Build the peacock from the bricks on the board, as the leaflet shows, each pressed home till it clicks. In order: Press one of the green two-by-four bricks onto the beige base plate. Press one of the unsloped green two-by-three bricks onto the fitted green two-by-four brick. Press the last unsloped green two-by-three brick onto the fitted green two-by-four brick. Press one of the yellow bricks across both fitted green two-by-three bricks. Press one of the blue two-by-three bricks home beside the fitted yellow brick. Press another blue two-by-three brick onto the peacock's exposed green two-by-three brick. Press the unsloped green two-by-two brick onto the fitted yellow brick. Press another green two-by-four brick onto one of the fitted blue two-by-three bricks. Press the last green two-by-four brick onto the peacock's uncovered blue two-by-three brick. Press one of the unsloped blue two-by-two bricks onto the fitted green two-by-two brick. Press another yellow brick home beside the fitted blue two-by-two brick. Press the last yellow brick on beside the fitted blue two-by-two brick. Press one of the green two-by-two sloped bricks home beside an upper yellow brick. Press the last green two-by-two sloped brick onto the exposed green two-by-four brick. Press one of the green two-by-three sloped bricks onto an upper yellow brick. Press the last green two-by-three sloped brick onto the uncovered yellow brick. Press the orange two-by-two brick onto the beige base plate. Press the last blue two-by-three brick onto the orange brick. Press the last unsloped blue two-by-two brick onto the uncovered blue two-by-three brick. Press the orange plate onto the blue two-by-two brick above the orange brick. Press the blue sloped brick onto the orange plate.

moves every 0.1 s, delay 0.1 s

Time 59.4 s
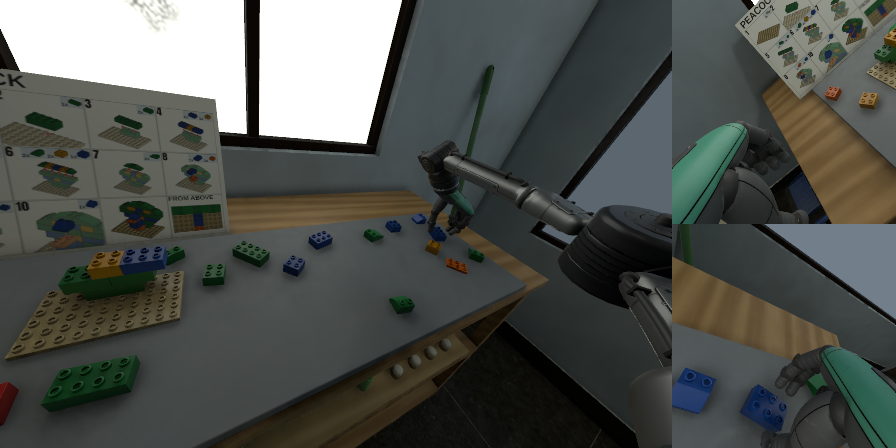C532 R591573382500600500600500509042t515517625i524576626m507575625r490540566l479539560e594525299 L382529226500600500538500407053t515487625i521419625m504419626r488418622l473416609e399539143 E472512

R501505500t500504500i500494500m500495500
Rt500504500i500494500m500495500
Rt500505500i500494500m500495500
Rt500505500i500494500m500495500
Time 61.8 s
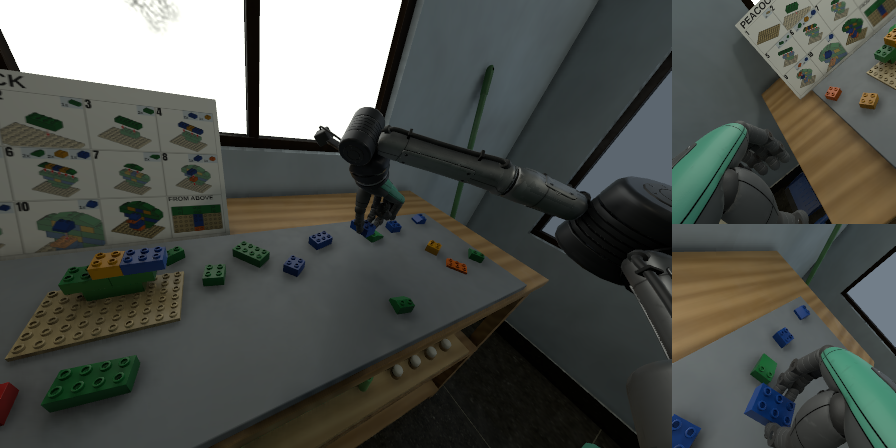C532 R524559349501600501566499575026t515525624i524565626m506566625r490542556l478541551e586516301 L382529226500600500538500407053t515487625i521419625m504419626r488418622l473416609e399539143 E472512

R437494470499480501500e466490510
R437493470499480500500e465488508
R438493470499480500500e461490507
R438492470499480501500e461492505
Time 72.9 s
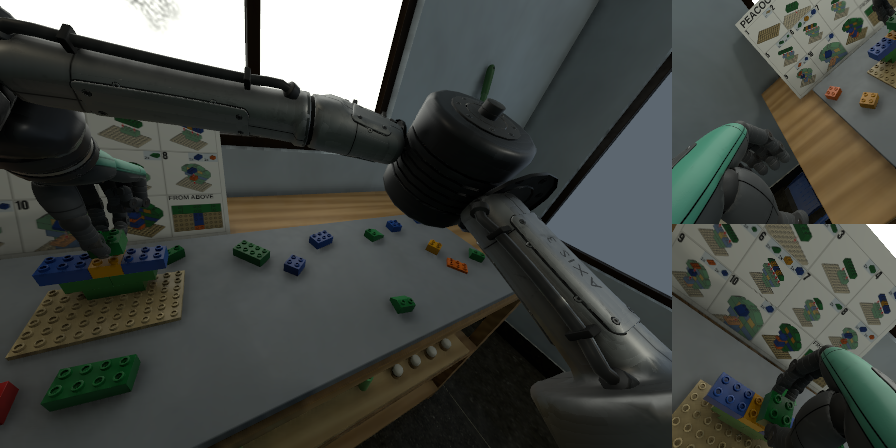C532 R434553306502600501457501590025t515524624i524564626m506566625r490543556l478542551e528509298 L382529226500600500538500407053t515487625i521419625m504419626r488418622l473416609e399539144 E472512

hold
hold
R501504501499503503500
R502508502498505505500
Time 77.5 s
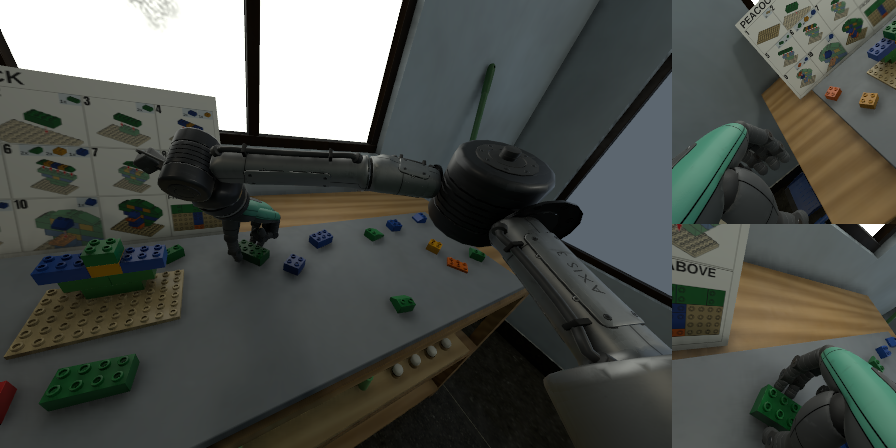C532 R472573334500600500536500593034t515521624i524570625m506570626r490540566l479539560e547517307 L382529226500600500538500407053t515487625i521419625m504419626r488418622l473416609e399539144 E472512

Rt500504500i500495500m500494500
Rt500500499i500495500m500499500
Rt500501500i500499500m500498499
Rt501513497i499495498m500494497r500500498l500500499
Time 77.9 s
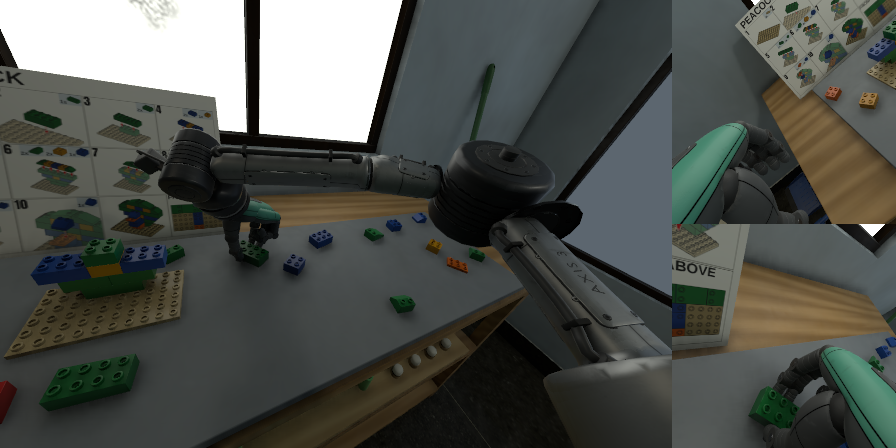C532 R472573334500600500536500593029t515521624i524566626m506566626r490540566l479539560e547517307 L382529226500600500538500407053t515487625i521419625m504419626r488418622l473416609e399539144 E472512

Rt502526493i499491496m499489495r500500497l500500497
Rt503533489i498486495m499485494l501500497
R501498499t503531490r500500497
R501490499r500500497l501501497
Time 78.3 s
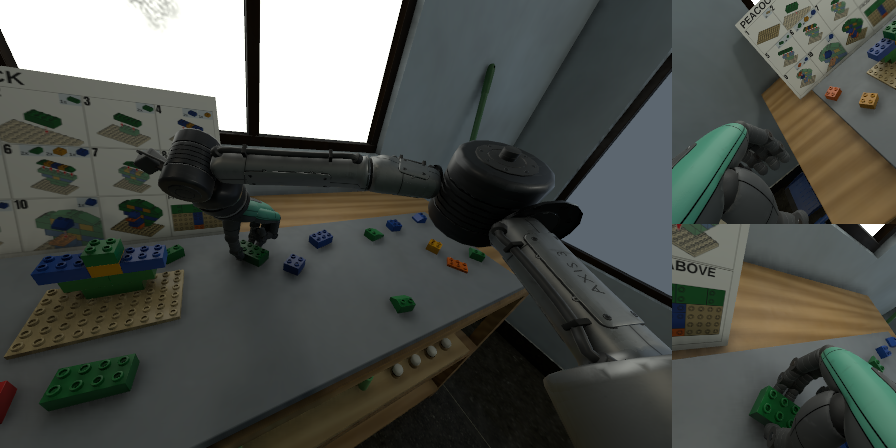C532 R472573334500600500536500593025t515524624i524565625m506565625r490540563l479539557e548517307 L382529226500600500538500407053t515487625i521419625m504419626r488418622l473416609e399539144 E472512

R499480499500499500500e501489497
R496469497500496500500r500500497e500483495
R491462492500492500500r500500497l500500498
R481468484500484500500
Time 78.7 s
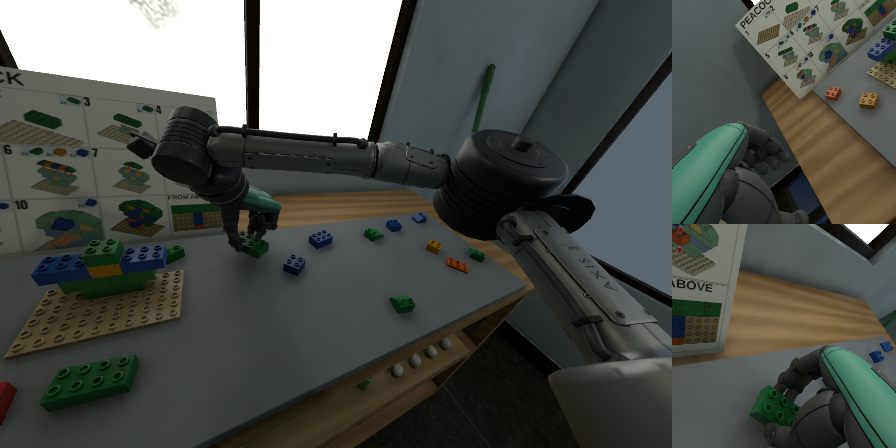C532 R471564333500600500532500595025t515525624i523566625m506565625r490540560l479540554e548512305 L382529226500600500538500407053t515487625i521419625m504419626r488418622l473416609e399539143 E472512

R472480476500476499500r500501497l500500498
R466489471500471500500
R464493470500469500500e491497498
R465495470500469500500r499501499l500501499e490497497
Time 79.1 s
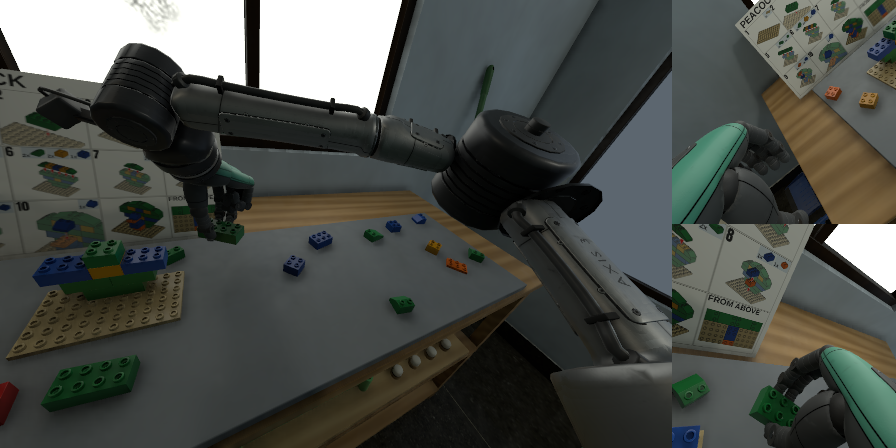C532 R459556323501600500495500600025t515525624i523566625m506565625r490541557l479540552e544509304 L382529226500600500538500407053t515487625i521419625m504419626r488418622l473416609e399539143 E472512

R467494471500471500500e490499497
R475496478500478500500e491500498
R484498487499486500500r500502499l500501499
R493499494499493501500
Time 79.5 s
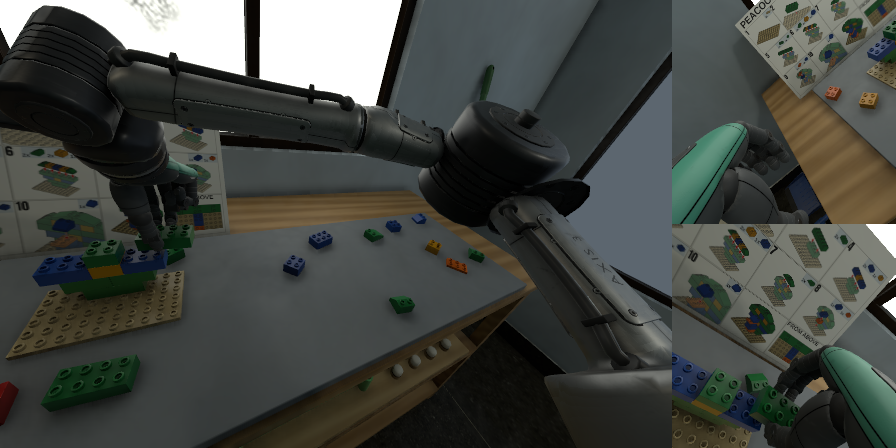C532 R446554312502600501459500591025t515525624i523566625m506565625r490541557l478541551e540509303 L382529226500600500538500407053t515487625i521419625m504419626r488418622l473416609e399539144 E472512

hold
hold
hold
R497502499500500500500
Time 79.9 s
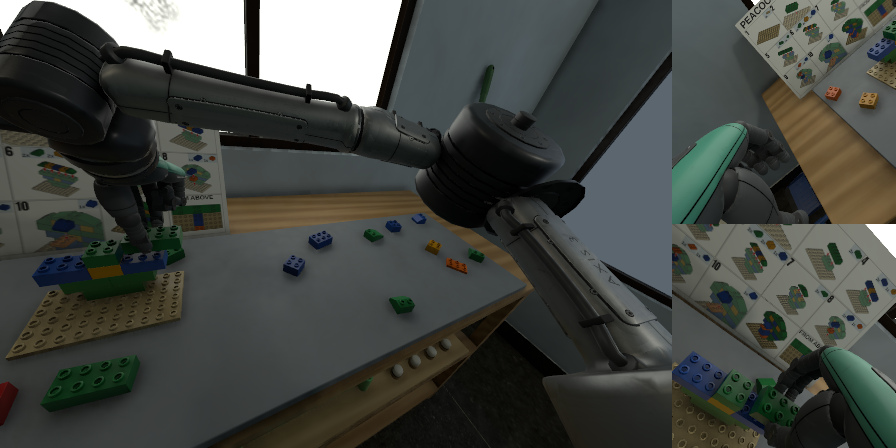C532 R445554311501600500456500590025t515525624i523566625m506565625r490543556l478542551e540509303 L382529226500600500538500407053t515487625i521419625m504419626r488418622l473416609e399539143 E472512

R495504498500499500500
R495505498
R496505499
R498504499
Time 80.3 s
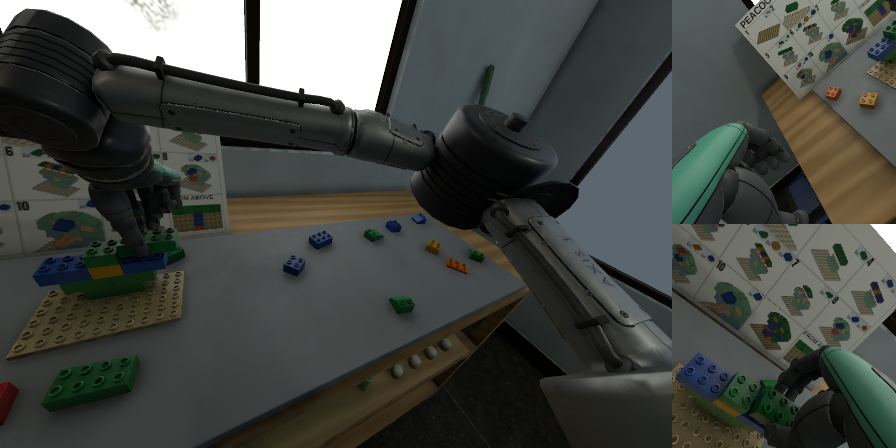C532 R443556311501600500455501589025t515525624i523566625m506565625r490543556l478542551e538510303 L382529226500600500538500407053t515487625i521419625m504419626r488418622l473416609e399539143 E472512

R500503499
R500503499
R500503500
R500505500500499499500
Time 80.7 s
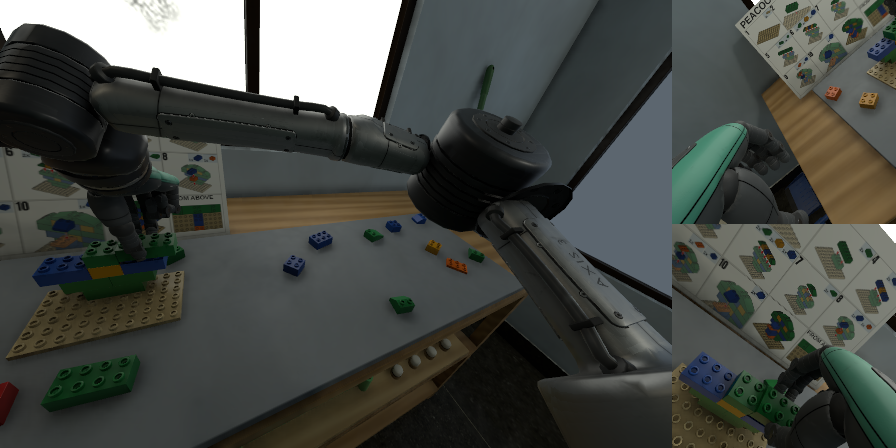C532 R443557311501600500455501589025t515525624i523566625m506565625r490543556l478542551e538511303 L382529226500600500538500407053t515487625i521419625m504419626r488418622l473416609e399539143 E472512

R500508500
R499511499499500499500
R499513499
R499512499
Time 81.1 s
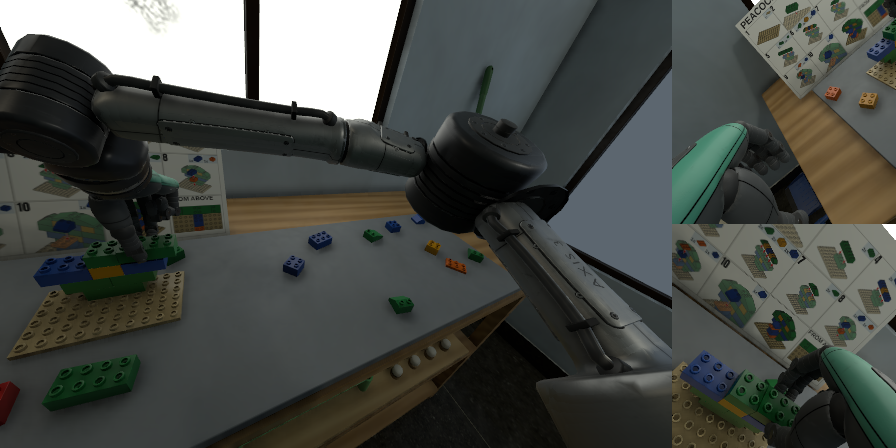C532 R442559311502600500455501589025t515525624i523565625m506565625r490543556l478542551e537512303 L382529226500600500538500407053t515487625i521419625m504419626r488418622l473416609e398539144 E472512

hold
hold
R500506500t501515496i499493498m500492497
R500503500500500500500t501500500i500499500m500499500
R500501500t500499500i500501500m500501500
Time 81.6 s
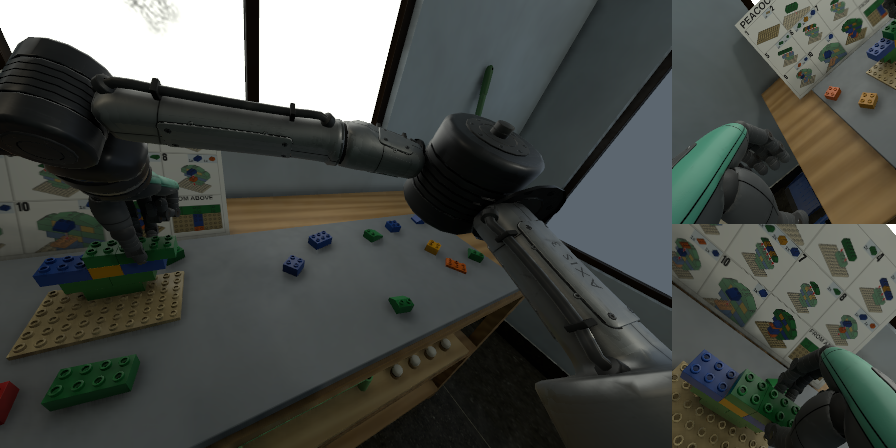C532 R443558311502600500455501589026t515523624i523565625m506565625r490543556l478542551e537512303 L382529226500600500538500407053t515487625i521419625m504419626r488418622l473416609e399539144 E472512

R501498499t500499500i500502500m500502500
R501490499t500499500i500503500m500503500
R502482497t500498500i500503500m500503500
R505478487500501500500t500493500i500509500m500510500r500499504l500499503e503487496
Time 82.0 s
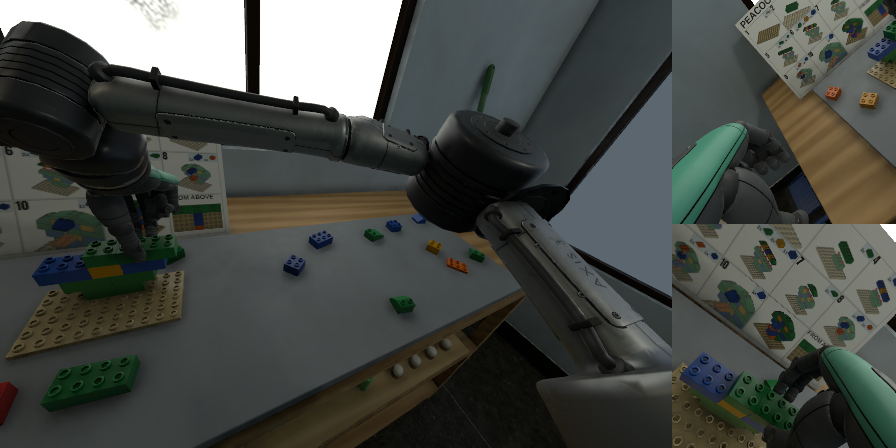C532 R443555310502600500455501589032t515521624i523569625m506568625r490543556l478542551e538510303 L382529226500600500538500407053t515487625i521419625m504419626r488418622l473416609e399539143 E472512

R509479475500503500500t500490500i500512500m500513500e504483494
R511489458500504501500t500492500r500498507l501498506e500486494
R513504444500505500500l500499503e495492495
R513511441500505500500r500500503e488493493
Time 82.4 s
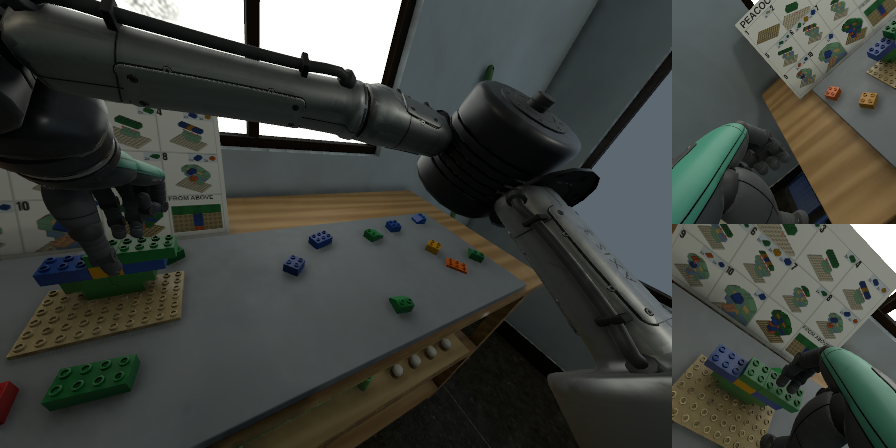C532 R448550293501600501460500592053t514512624i523580625m506581625r490541562l478540556e538505300 L382529226500600500538500407053t515487625i521419625m504419626r488418622l473416609e399539143 E472512

R512515445499505500500r500500502l500500502e487495494
R509524461499504500500i500501501r500500502e486502496
R505529477e489508500
R503527490r500500502l501500502e493508501
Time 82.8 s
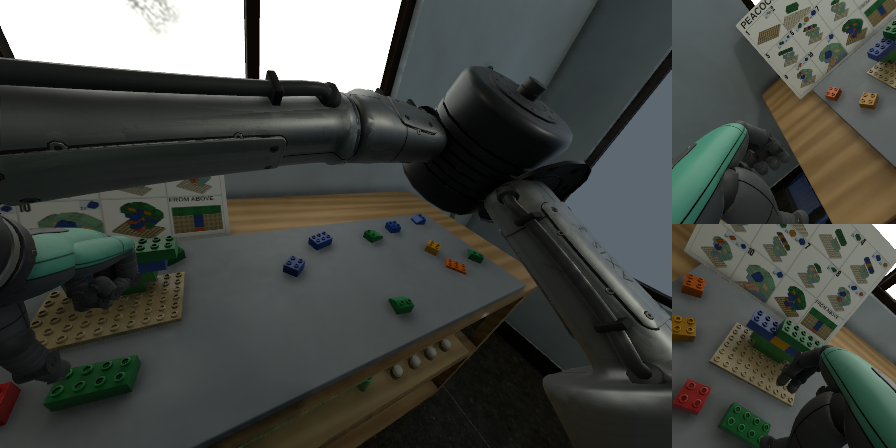C532 R452560277500600501465499594054t515512624i523581626m506581625r490541565l478540558e532505299 L382529226500600500538500407053t515487625i521419625m504419626r488418622l473416609e399539144 E472512

R501517497r500499501e498505502
R500509500
hold
hold
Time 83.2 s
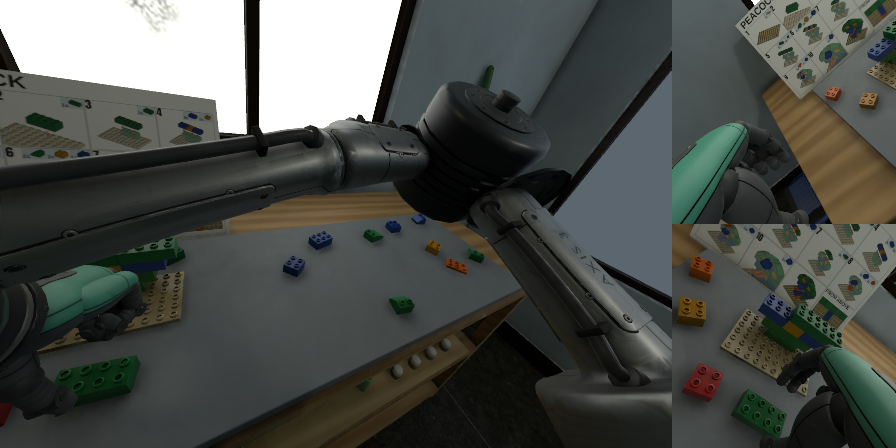C532 R452565276500600500465500594054t515512624i523581626m506581625r490540566l479540559e531507299 L382529226500600500538500407053t515487625i521419625m504419626r488418622l473416609e399539144 E472512

hold
R504508501500501500500
R506515501
R505517501
R502514501
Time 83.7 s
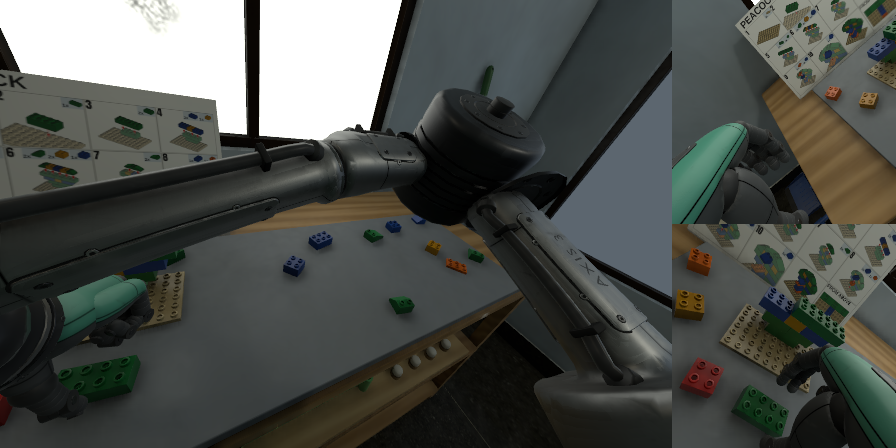C532 R453569276500600500466500594054t515512624i523581626m506581625r490540566l479540559e532509300 L382530226500600500538500407053t515487625i521419625m504419626r488418622l473416609e399539143 E472512

R500512500
R500509499
hold
R500501500
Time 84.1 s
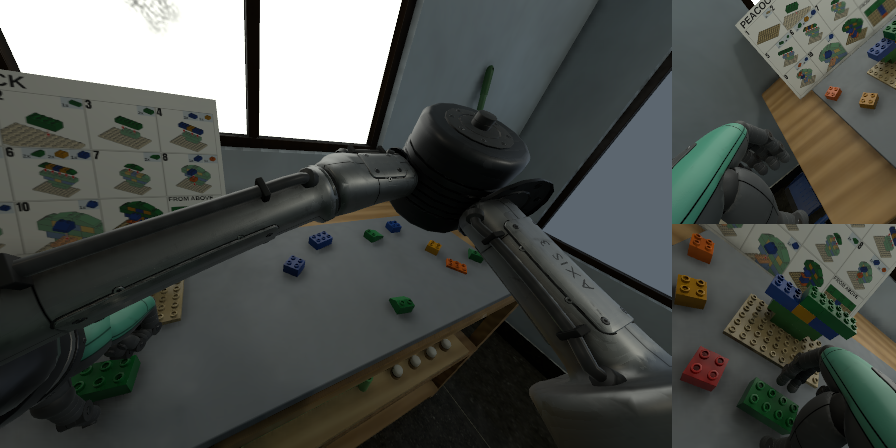C532 R454574276500600500466500594054t515512624i523581626m506581625r490540566l479540559e531511301 L382530226500600500538500407053t515487625i521419625m504419626r488418622l473416609e399539143 E472512

R500500500
hold
Rt500503500i500497500m500497500
Rt500505500i500495500m500495500
hold
Rt500505500i500495500m500495500
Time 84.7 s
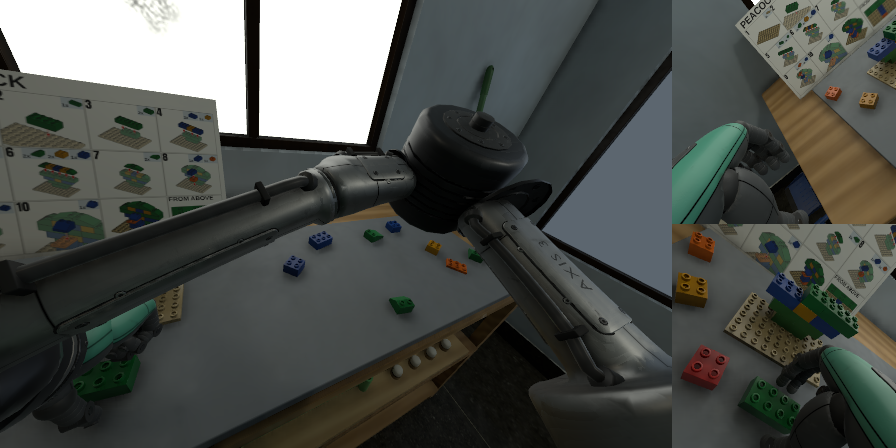C532 R454574276500600500466500594048t515515624i523578626m506578625r490540566l479540559e531511301 L382530226500600500538500407053t515487625i521419625m504419626r488418622l473416609e399539143 E472512

Rt500504500i500494500m500495500
Rt500504500i500494499m500495500
Rt500504500i500494500m500495500
Rt500504500i500494500m500495500
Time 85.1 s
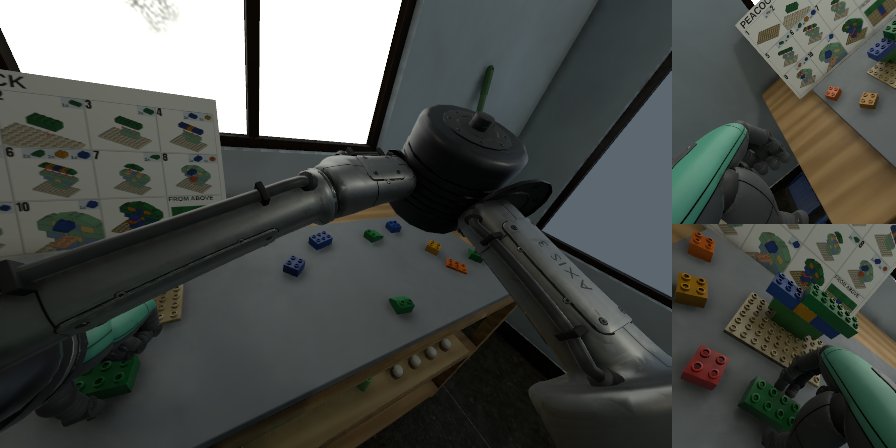C532 R454574276500600500466500594037t515519624i523571625m506572625r490540566l479540559e531511301 L382530226500600500538500407053t515487625i521419625m504419626r488418622l473416609e399539143 E472512

Rt500504500m500495500
Rt500504500i500494500m500495500
Rt500501500m500495500
Rt500502500i500498500m500499500
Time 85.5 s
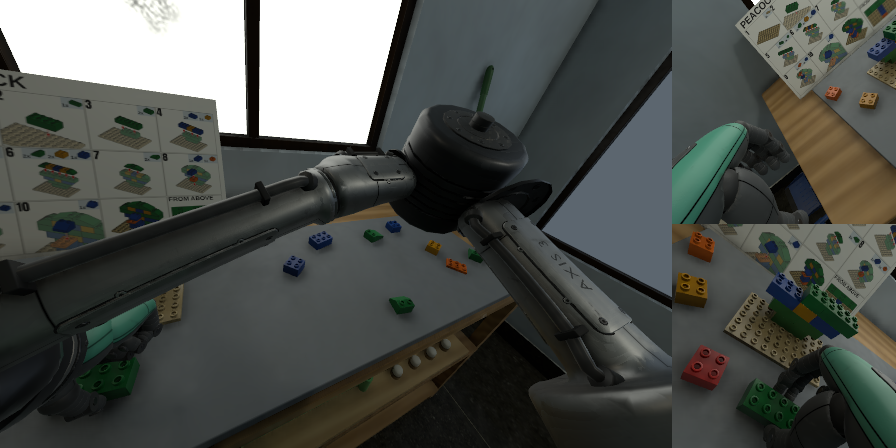C532 R454574277500600500466500594029t515522625i523566626m506567625r490540566l479540559e531511301 L382530226500600500538500407053t515487625i521419625m504419626r488418622l473416609e399539143 E472512

Rt501514497i499494498m500496498r500500499l500500499
Rt503526493i499489496m500491496r500500497l500500497
Rt504532489i498485495m499487494
Rr500500497
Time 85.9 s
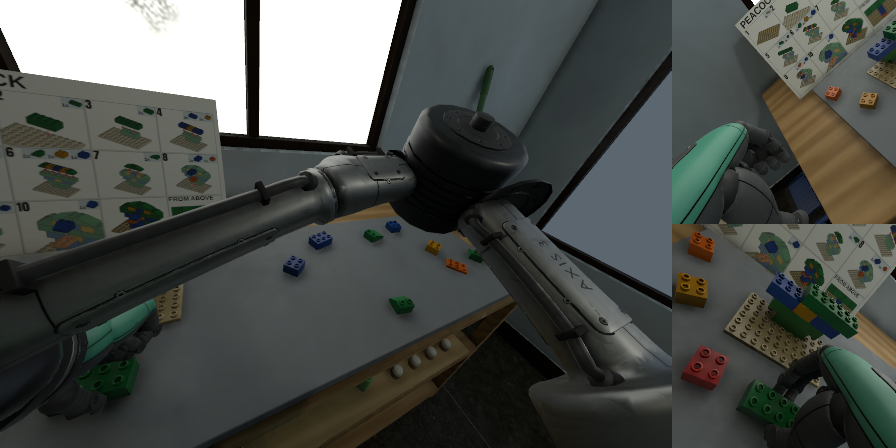C532 R454574277500600500466500594026t515524624i524565626m507566625r490540564l479540557e531511301 L382530226500600500538500407053t515487625i521419625m504419626r488418622l473416609e399539143 E472512

Rt503531489i498483494m499485494r500500497l501501498
Rl501501498
Rr500500497l501501498
Rr500500497l500500498
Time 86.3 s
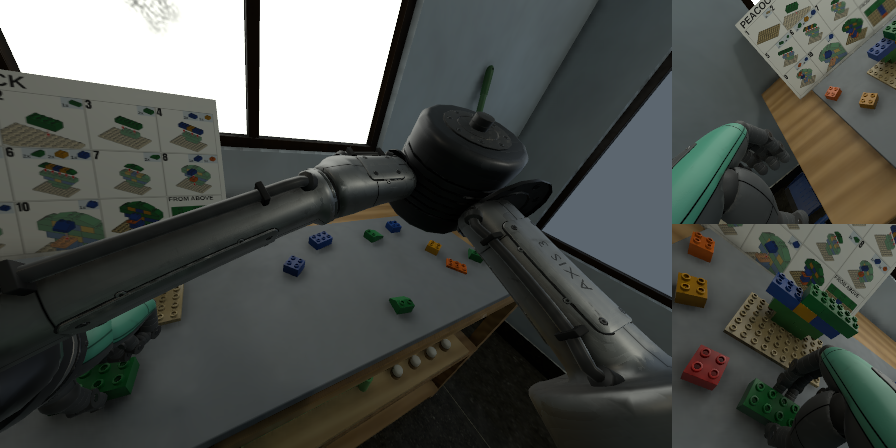C532 R454574277500600500466500594025t515525624i524565626m507566625r490540561l479540555e531511301 L382530226500600500538500407053t515487625i521419625m504419626r488418622l473416609e399539143 E472512

hold
Rr500501498l500500498
hold
hold
R499492501t504531489r499501499l500501499
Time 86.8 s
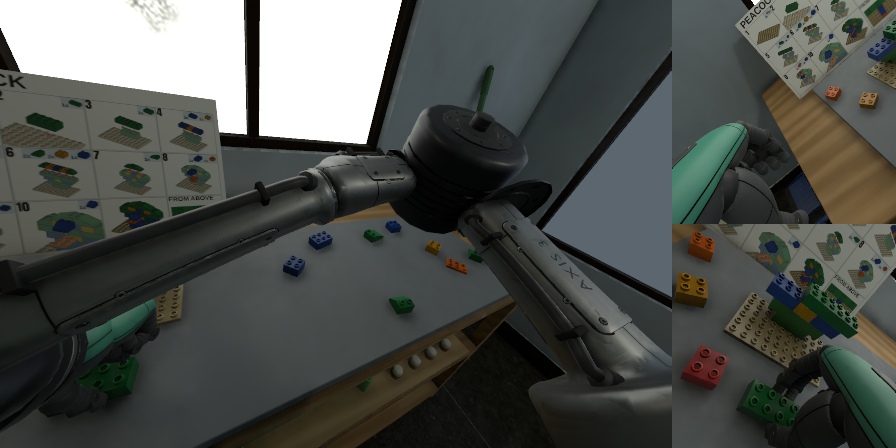C532 R454574276500600500466500594025t514525624i525565625m507566625r490541558l479541552e531511301 L382530226500600500538500407053t515487625i521419625m504419626r488418622l473416609e399539143 E472512

R496484503
R487474508500499500500e500490497
R477468515500498500500r500501499e495489493
R467466522500497500500e490491492
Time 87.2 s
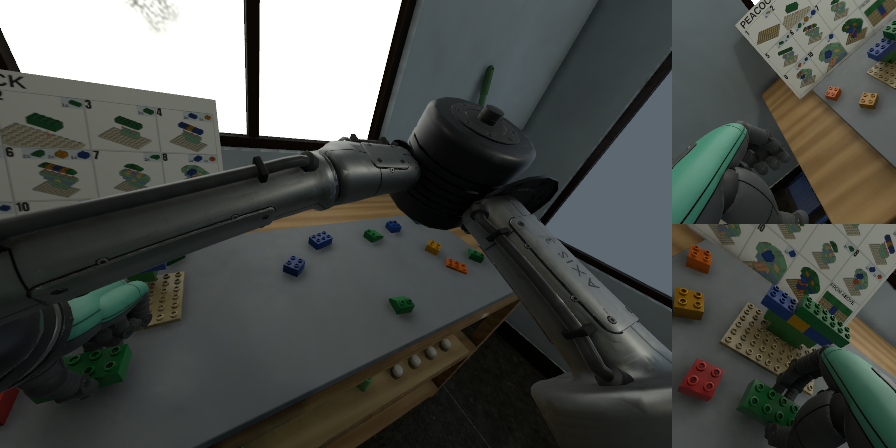C532 R448564280500600500464500593025t514525624i525565625m507566625r490541557l478542552e530507299 L382529226500600500538500407053t515487625i521419625m504419626r488418622l473416609e399539144 E472512

R459468527500496500500e483495490
R455468529500496500500e477497487
R456471529501496500500e474497484
R461478527501497500500
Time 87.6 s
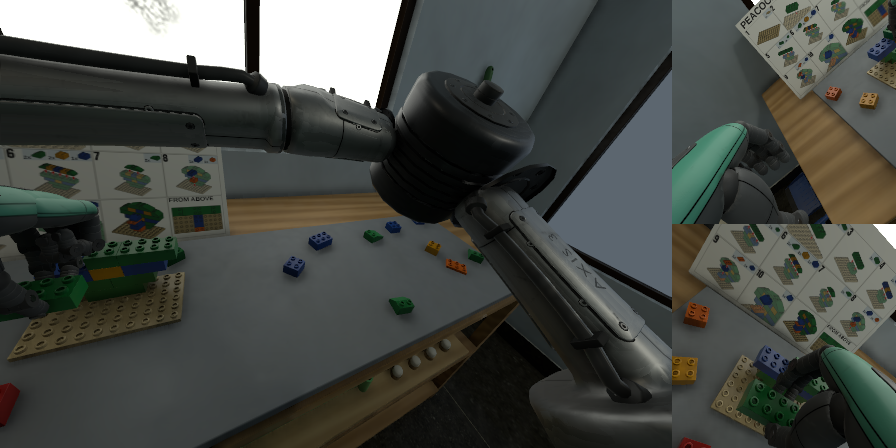C532 R432552290502600499460501591025t514525624i525565625m507566625r490542556l478542551e521506293 L382529226500600500538500407053t515487625i521419625m504419626r488418622l473416609e399539144 E472512

R470486523501497501500
R485504517t505531489r500501499
R498516512501499501500
R504519507
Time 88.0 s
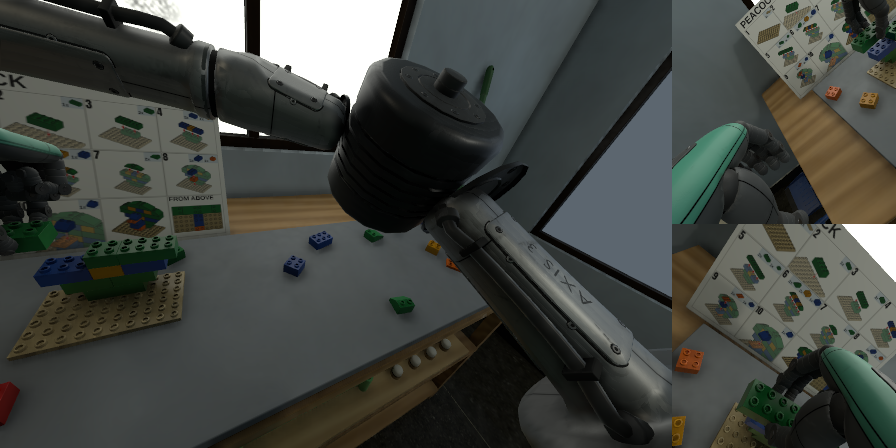C532 R421549299502600500456501590025t515525624i525565625m507566625r490542556l478542551e516509291 L382529226500600500538500407053t515487625i521419625m504419626r488418622l473416609e399539144 E472512

R504514504
R503507501
hold
hold
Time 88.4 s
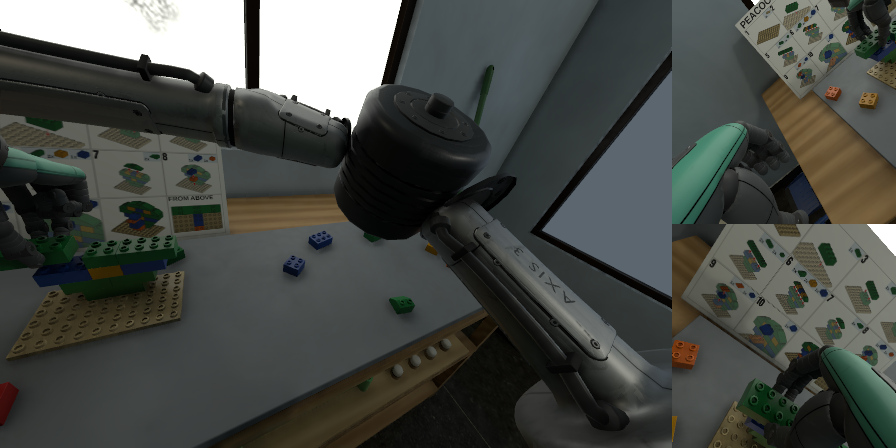C532 R423554301501600500456500590025t515525624i525565625m507565625r490543556l478542551e517510293 L382529226500600500538500407053t515487625i521419625m504419626r488418622l473416609e399539143 E472512

hold
R503501502500501501500
R505503504499502501500
R506503504
